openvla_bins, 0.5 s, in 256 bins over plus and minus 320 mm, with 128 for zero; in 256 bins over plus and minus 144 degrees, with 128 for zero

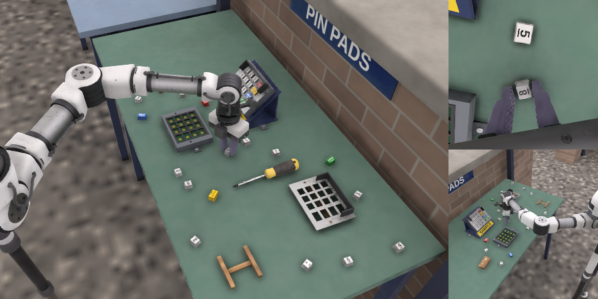R 13 -4 1219, 0 68 73, 76 47 -44, 24. Base. Camera 913, 1 -68 -73

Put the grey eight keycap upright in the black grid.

128 128 128 128 128 128 23 128 128 128
